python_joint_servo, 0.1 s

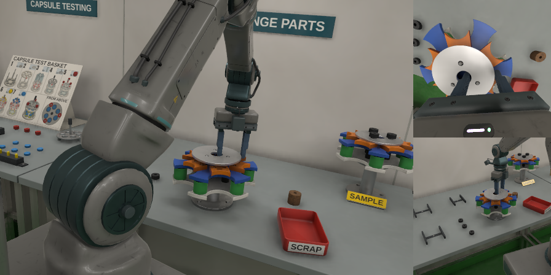R joints 11 33 24 97 -15 53 -19, 586 60 148, 0 2 -100, 61 -79 -1, 55. Torso joints 550. Base. Camera -242 -330 476, 83 47 -30, 52 -85 8
arm.servo_j([0.197, 0.577, 0.418, 1.686, -0.261, 0.930, -0.338])
arm.gripper.move(0.055)
torso.move(0.550)
base.move(0.000, 0.000, 0.000)

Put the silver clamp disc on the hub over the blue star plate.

arm.servo_j([0.195, 0.584, 0.416, 1.691, -0.262, 0.920, -0.336])
arm.gripper.move(0.045)
